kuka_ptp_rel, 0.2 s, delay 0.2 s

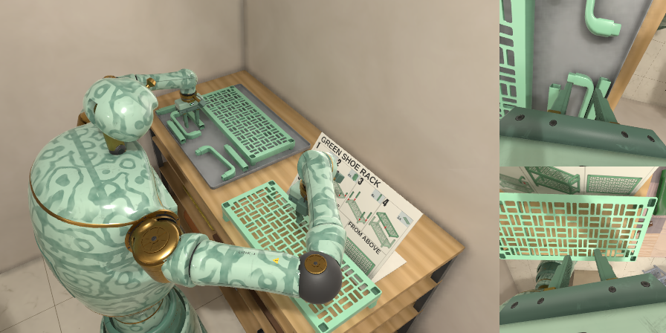R joints 112 53 -97 109 135 -111 77, 466 -255 1008, -2 0 -100, 25 -97 0, 42. L joints 75 71 -74 78 114 -98 -53, 482 522 866, -2 -1 -100, -100 -1 2, 40. Torso joints 290. Base. Camera -12 -720 1825, 39 62 -68, 84 -54 -1

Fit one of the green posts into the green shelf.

R: PTP_REL {A1 -0.03, A2 0.01, A3 0.01, A4 -0.04, A5 -0.01, A6 0.01, A7 -0.06}
SET_base({forward 17.5, left 40.5, turn_left -0.01})
